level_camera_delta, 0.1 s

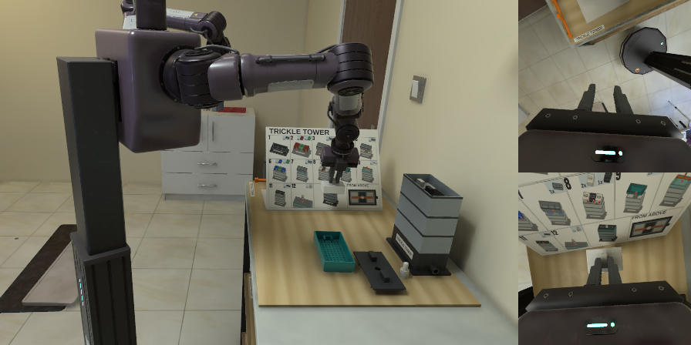R 267 433 1184, 0 91 41, 100 -1 1, 11. L -138 250 1384, 0 100 0, -39 0 -92, 34. Base. Camera 584, 2 34 94, 100 -5 0

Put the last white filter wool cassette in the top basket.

R502440498500500500489 L500500500
